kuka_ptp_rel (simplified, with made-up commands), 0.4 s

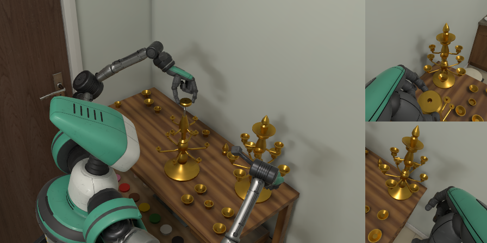R joints 117 67 -64 94 106 -88 15, 517 -270 309, -9 24 -97, 92 40 1, 38, tips 15 11 125, 15 83 125, 6 44 74, -10 40 66, -21 39 60. L joints 134 67 -81 99 118 -77 34, 497 196 349, -13 -48 -87, -96 28 -1, 27, tips 17 -18 124, 15 -74 125, 6 -45 62, -10 -43 56, -22 -42 51. Torso joints 159. Base. Camera -166 -1066 1336, 36 71 -61, 90 -44 4

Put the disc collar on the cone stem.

R: GRIP(37.4)
L: PTP_REL {A1 -0.21, A2 0.73, A3 0.19, A4 1.94, A5 -0.22, A6 0.57, A7 1.10}
L: GRIP(11.7)
